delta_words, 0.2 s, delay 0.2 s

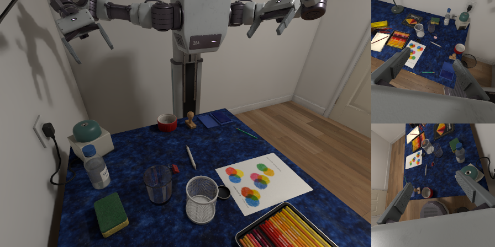R -303 141 628, 55 64 -54, -83 30 -48, 104. L 275 90 703, -56 61 -56, -57 20 80, 104. Camera 1242, 0 56 83, 100 0 0

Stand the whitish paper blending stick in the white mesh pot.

R right 19 down 17 near 5 tipaway 1 tipleft 1 close 41 L right 0
